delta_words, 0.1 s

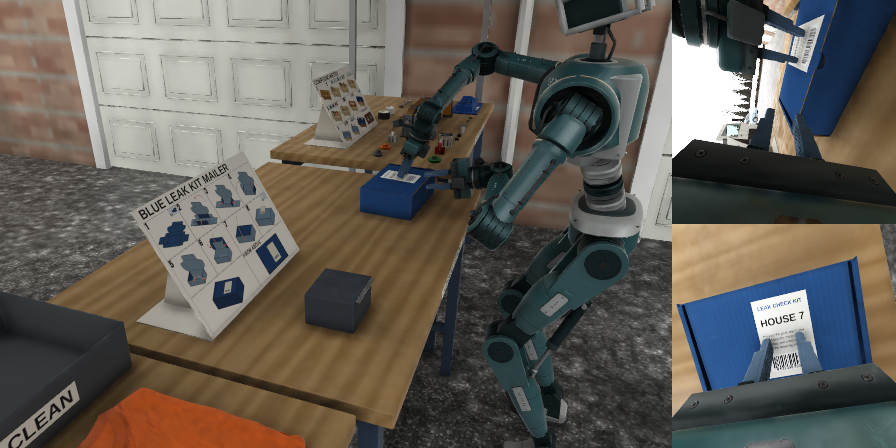R 212 567 1626, -31 94 15, 43 0 90, 33. L 274 547 1493, -88 21 42, 19 98 -9, 27. Base. Camera 666, 0 42 91, 100 1 0

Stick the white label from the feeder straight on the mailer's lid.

R right 1 down 7 near 1 tipaway 0 L left 1 away 1 tipaway 0 B500500500
